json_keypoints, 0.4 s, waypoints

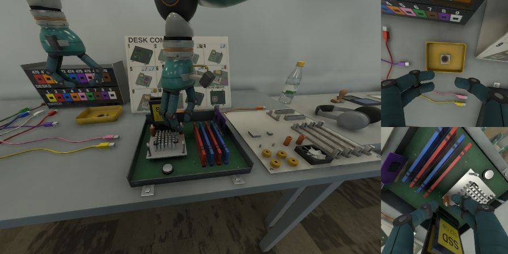R 487 -31 66, 1 0 -100, -70 71 -1, 24, tips 0 -21 145, 12 21 147, -12 20 147. L 648 263 126, 9 1 -100, 6 -100 -1, 33, tips 0 26 130, 12 -24 131, -12 -25 131. Base. Head -8 33. Camera 196 -13 235, 83 -12 -54, -14 -99 0
{"right": {"points": [485.5, -30.7, 186.0, 501.9, -46.6, 66.2, 471.1, -15.3, 65.9], "thumb": [0.0, -20.6, 145.3], "index": [11.5, 20.6, 147.0], "middle": [-11.5, 20.2, 147.0]}, "left": {"points": [637.1, 261.5, 245.1, 649.4, 236.5, 125.3, 646.1, 289.8, 125.8], "thumb": [0.0, 26.0, 130.1], "index": [11.5, -24.5, 130.7], "middle": [-11.5, -24.6, 130.9]}, "base": [0.0, 0.0, 0.000], "head": [-0.141, 0.575]}

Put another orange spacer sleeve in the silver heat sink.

{"right": {"points": [476.7, -66.4, 223.1, 492.1, -79.7, 103.3, 463.6, -54.3, 102.9], "thumb": [0.0, -17.6, 144.8], "index": [11.5, 18.5, 146.5], "middle": [-11.5, 17.4, 146.6]}, "left": {"points": [637.0, 261.6, 245.1, 649.1, 236.8, 125.3, 645.7, 290.0, 125.8], "thumb": [0.0, 26.3, 130.1], "index": [11.5, -24.1, 130.8], "middle": [-11.5, -24.1, 130.8]}, "base": [0.0, -0.2, 0.000]}
